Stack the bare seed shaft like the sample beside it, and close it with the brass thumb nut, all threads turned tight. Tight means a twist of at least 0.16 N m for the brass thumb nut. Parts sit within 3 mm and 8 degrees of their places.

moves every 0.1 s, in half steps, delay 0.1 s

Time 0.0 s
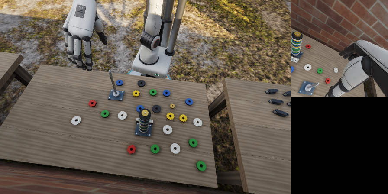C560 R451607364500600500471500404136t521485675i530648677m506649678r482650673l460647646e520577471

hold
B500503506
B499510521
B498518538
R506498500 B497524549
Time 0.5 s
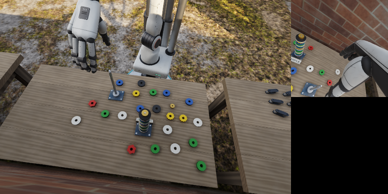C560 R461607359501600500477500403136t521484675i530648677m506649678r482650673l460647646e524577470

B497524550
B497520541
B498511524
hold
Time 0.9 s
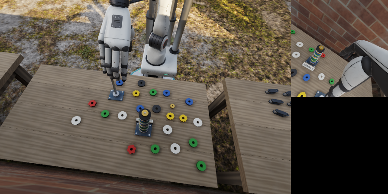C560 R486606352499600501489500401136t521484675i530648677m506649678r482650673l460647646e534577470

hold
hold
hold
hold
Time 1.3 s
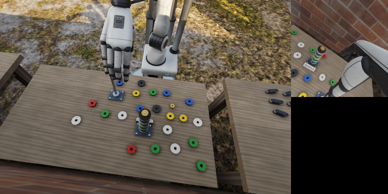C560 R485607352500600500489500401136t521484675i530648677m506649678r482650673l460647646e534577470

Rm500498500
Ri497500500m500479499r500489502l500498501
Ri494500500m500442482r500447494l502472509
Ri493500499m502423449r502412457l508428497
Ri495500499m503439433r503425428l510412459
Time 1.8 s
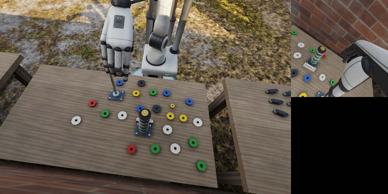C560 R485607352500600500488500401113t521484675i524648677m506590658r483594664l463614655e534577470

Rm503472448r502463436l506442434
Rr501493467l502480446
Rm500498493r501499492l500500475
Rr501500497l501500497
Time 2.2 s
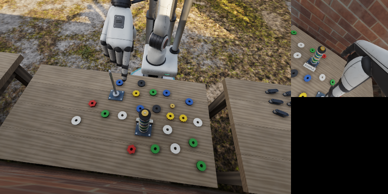C560 R485606352500600500488500401099t521484675i522648676m509562606r485556600l469555589e534577470

Rm500500499r501500497l501500497
Rr500500497
Rr500500497
Rr500500497l500501498
hold
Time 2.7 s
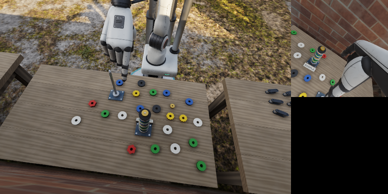C560 R485607352500600500489500401099t521484675i522648676m509562605r486556595l470555585e534577470

Rr500501498
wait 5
R500510506t500503501i499489502
R500522510500498498500t500509501i499484502
R500530516498494498500t500511501i500482501
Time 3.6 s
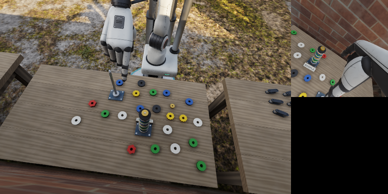C560 R485609353501600500489500401091t522488676i521638678m509562605r486557594l470556585e534577471

R502536522498494498500t500511500i500487500
R502544526500494496500t500512500i500487500
R502550528500492494500t500513500i500486500
R502552530500492494500t500513500i500487497
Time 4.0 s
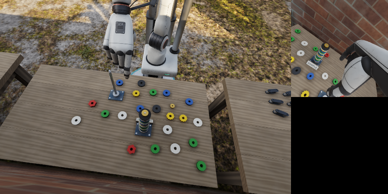C560 R486617358503600500494500400070t522501677i521622678m509562605r486557594l470556585e538577475

R502552532500492496500t500512500i500487489
R502552530502492496500t500512500i500493491
R504552530502492494500t500510498i500495491
R504552530502492492500t500510492i501498494
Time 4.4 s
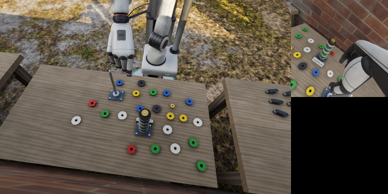C560 R487629364507600500500500400046t522517677i522607668m509562605r486557594l470556585e542578478

R504552530500490492500t500510485i500498495
R504554530502490492500t501513497i501491498m500500498r500500498l501500499
R504554530502492492500t500497503i500500499m500499500r499500500l501500500
R504554528502492490500t500499498m500500501r499500500
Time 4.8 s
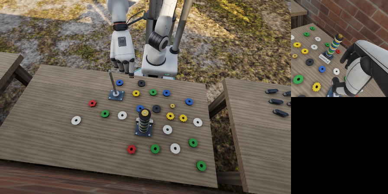C560 R488641371513599501507500400030t522530668i522601663m509562605r486557593l470556584e544579478

R506554528502492488500t499506494i500497499m500500499r500500499l500500499
R504554528502492488500t500521490i502484496m500500496r500500496l500500496
R504554530502492490500t499501498i500499500m501500500r501500500l501500500
R504552530504492490500t500493497i499508501m500500502r500500502l500500502
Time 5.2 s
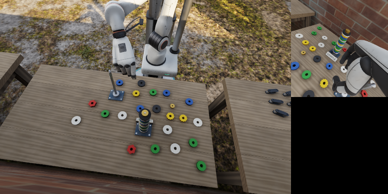C560 R490654378522598502514499401015t522541662i524593660m509562603r486557591l470556582e544578476

R504552530504492490500
R504552530502492490500i499505501l500500501
R502554530502492492500t500498500
R502552530504492492500t499499500
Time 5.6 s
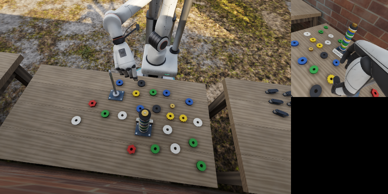C560 R491666385528596505520499402033t522529661i522605663m509562605r486557594l469556585e542578472

R502552532504494492500t500499500
R502552530504494492500
R502552530504494492500
R504554530504494492500
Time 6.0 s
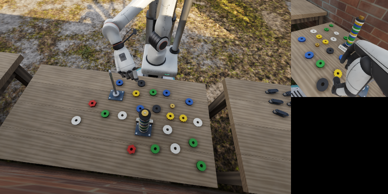C560 R492676391534594508524500403034t522528661i522605663m509562605r486557594l470556585e537577468

R504552530502494494500
R502552528502494494500
R502552526504496494500
R502550522504496496500
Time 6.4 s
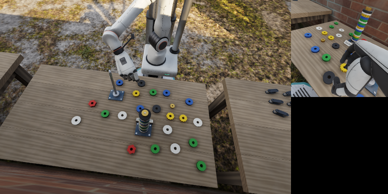C560 R493688398539592511528499404034t522528661i522605663m509562605r486557594l470556585e530576464

R502542516502496498500
R502536510
R500528504500500500500
R500516502
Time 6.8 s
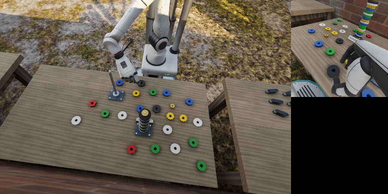C560 R494697401540591513530500405034t522528661i522605663m509562605r486557594l470556585e524577461

hold
hold
hold
R514510496
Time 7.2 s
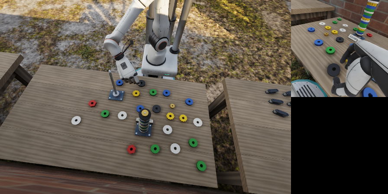C560 R494699401540591513530500405034t522528661i522605663m509562605r486557594l470556585e524577460

R526520492
R532524492
R528522492
R518518496
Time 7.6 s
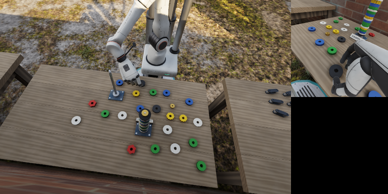C560 R499703400540591513530500405034t522528661i522605663m509562605r486557594l470556585e524577460

R506516498
R500518500
R500518500
R500516500
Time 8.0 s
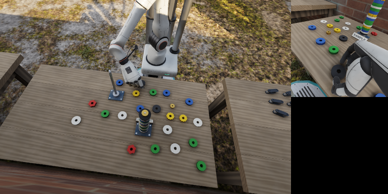C560 R501707399540591513530500405034t522528661i522605663m509562605r486557594l470556585e521577458

R500512500
R500506502
hold
R500500500
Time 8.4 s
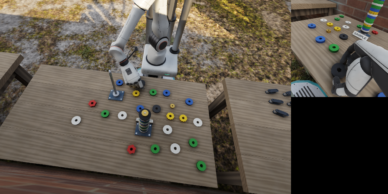C560 R501709399540591513530500405034t522528661i522605663m509562605r486557594l470556585e520577458

hold
hold
R500502500t500501500
R500504500
hold
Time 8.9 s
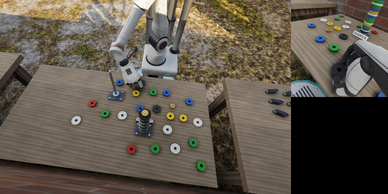C560 R501710399540591513530500405033t522529661i522605663m509562605r486557594l470556585e520577457

hold
Rt499502500i500498500
Rt500506499i501494499m500500497r500501497l501500498
Rt500510498i501490498m500499495r500500496l501501496
Rt501511497i502490497r500500496
Rm500500495r500500496l501501496
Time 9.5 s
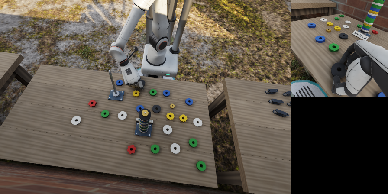C560 R501710399540591513530500405030t522530660i522603663m509561601r486557590l470556581e520577457

Rm500500495r500500496l501501497
R500498500r500501496l501501497
R500494500m500500496r500501496l500501497
R500486500m500500496r500501496l500500497
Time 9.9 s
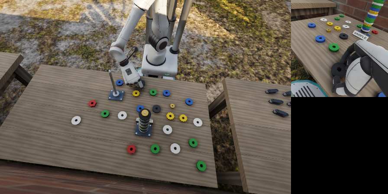C560 R501709399540591513530500405030t522530660i523603662m509561596r486558586l470558577e520577458

R498462496i501491498m500500496r500501496l500501497
R496436492t501510499m500501496r500501496l500501497
R492416486500498500500
R488402480m500502498r499502498l500501498
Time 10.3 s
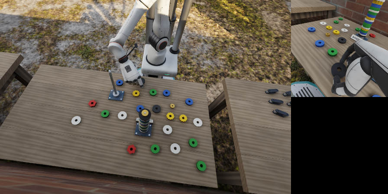C560 R499697397539591512530500405031t522530661i523603663m509562591r486558581l469559574e528576463

R484400476
R482400474
R482400472t501510497m500501499r500502499
R480400472
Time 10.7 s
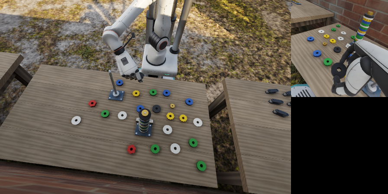C560 R496675392539591512531500405031t522530661i523603663m509564590r486560580l469560573e534577466

R474402470
R470408470
R462410468
R454414466
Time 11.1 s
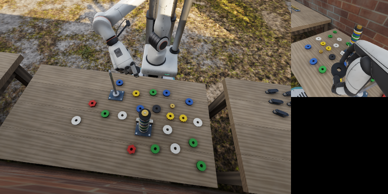C560 R489654385539591513531500405032t523531661i522603663m509564589r486561580l469560572e532576465

R444418466
R436426469
R424436469
R418452471
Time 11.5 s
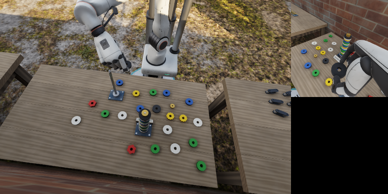C560 R475638378540591513531500405032t522531661i522603663m509564589r486561580l469560572e521577458

R414472471
R422496473500498498500
R444518480
R468530490
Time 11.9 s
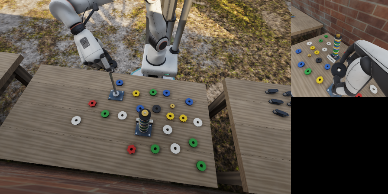C560 R459635372541590514532500405032t522531661i522603663m509564589r486561580l469560572e506581449

R486522496
hold
hold
hold
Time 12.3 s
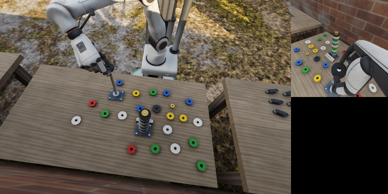C560 R457638372541590513532500405032t522531661i522603663m509564589r486561580l469560572e504582448

hold
R502510504500502502500
R502520506500504502500
R502522504
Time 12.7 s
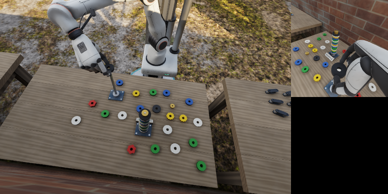C560 R457641372540591513530500405032t522531661i522603663m509564589r486561580l469560572e505581448

R500522502
R502520502
R502522502
R502520500
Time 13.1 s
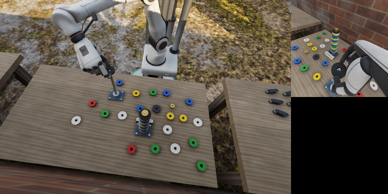C560 R457646373540591513530500405032t522531661i522603663m509564589r486561580l469560572e505581448

R500520500
R500520500
R502520502
R502516502500500500500
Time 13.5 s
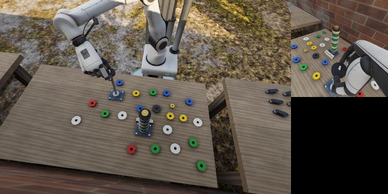C560 R457649372540591512530500405031t523531660i523603662m509564589r486561580l469560572e505581448

hold
hold
hold
R502502502t500504500i500495499
R502494502t500500501i500499500
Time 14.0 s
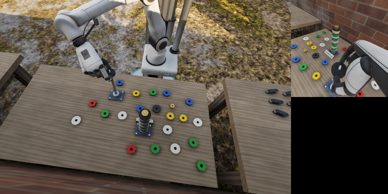C560 R457650372540591512530500405032t523531660i523603662m509564589r486561580l469560572e505582448

R502490502t500499502i500501502
R502486502t499500502i500501504
R506478504t499500502
R510474504t500499502
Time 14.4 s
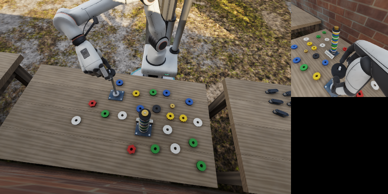C560 R457647373540591513530500405034t522529662i522605666m509564589r486561580l469560572e505581449

R508482502t500498502m500499505r500498503l501498503
Ri500501499m500498510r500496505l501497504
Rt499498501m500497511r500497509l501497508
Rm500499510r500500506l500499505
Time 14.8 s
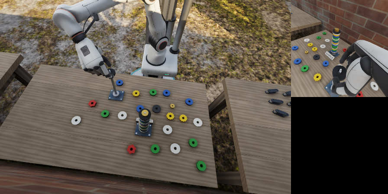C560 R458645373540591513530500405035t522528664i522606666m509562598r486558585l469556577e506581449

Rt500502495i500498495m500500507r500499509l501499508
R500500502t502509490i502492491
R500502502t502512491i502489492m500500502
R502504502t502510495i502490496l500500501
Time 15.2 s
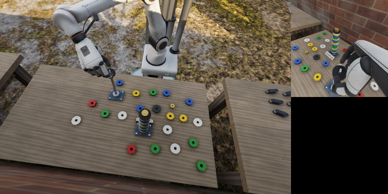C560 R458645373540591513530500405024t523535656i524598657m509562605r486557594l470555585e506581449

R502504500t500499500i500500499
R502502500t500499499i500500499m500500499r500501498l500500498
R502502500t500496500i500498500m500500501r500501500l501500500
R502504502t500503499
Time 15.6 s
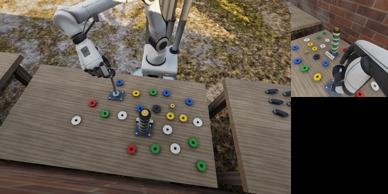C560 R458646373540591513530500405021t524536655i524595656m509562605r486557593l470555584e506581449

R500506502t500504499i500498499m500501500
R500508502t501509498i501496498m500500496r499500497l500501497
R502510500t501500500i500499500m500501500r499500500l499500500
R502516500t500501500i500497500m500500499r500500499l500500499
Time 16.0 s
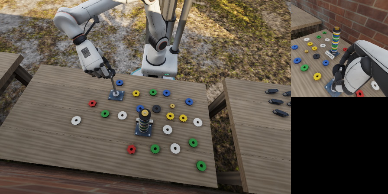C560 R458648373540591513530500405013t524542654i525591655m509562603r486557592l470556583e506581449

R502520500t500503499i500494499m500500496r500501496l500501497
R500528502t499499501i499500501m500500501r500500501l501500501
R500536502t499502501i500499501m500500501r500500501l501500500
R500534502t499504501i500499501m500500497r500500497l501500497
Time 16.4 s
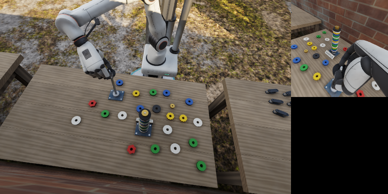C560 R458651372540591512530499405010t526543652i525587654m509562603r486557592l470556583e505581449

Rt499502501i500501501m500500495r500500496l501501496
Ri499502502r500500496l501501496
Rt498498501i499503502m500500496r500501496l500501497
R502518502t498497502i499504503
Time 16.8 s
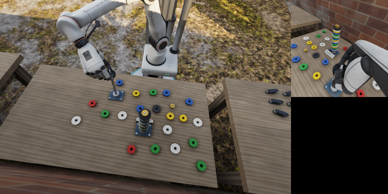C560 R458652372540591512530499405007t526546652i526587653m509562598r486558587l470557578e505581449

R500530502m500501499r500501499l500500499
R500544502m500500502r500500501l500499502
R500562502m500500503r500500503
R500572502t498496503m500500503l501499503
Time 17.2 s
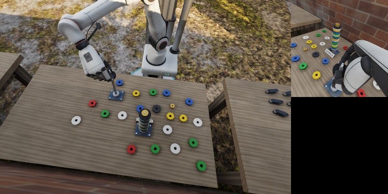C560 R458659372540591512530499405007t527546652i526587653m509562598r486558587l469556579e505582448

R500576502i499505503m500500503r500500503
R502580502l501500502
R502578504m500500502
R502578502r499500501l500500501
